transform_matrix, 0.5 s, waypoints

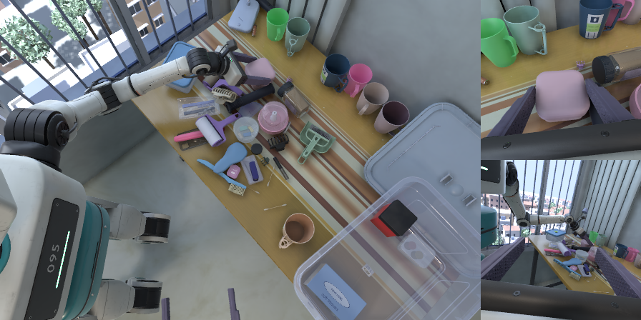R 392 -66 264, -20 98 -7, 98 20 5, 128. L 507 643 53, 70 35 -63, 49 -87 8, 89. Camera 473 9 986, -1 31 -95, 100 6 0
right matrix: -0.067 0.979 -0.195 0.392 0.058 0.199 0.978 -0.066 0.996 0.054 -0.070 0.264; gripper: 0.128
left matrix: 0.516 0.495 0.699 0.507 0.363 -0.866 0.345 0.643 0.776 0.076 -0.626 0.053; gripper: 0.089

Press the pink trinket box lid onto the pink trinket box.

left matrix: 0.494 0.492 0.717 0.506 0.396 -0.861 0.318 0.644 0.774 0.127 -0.620 0.047; gripper: 0.078
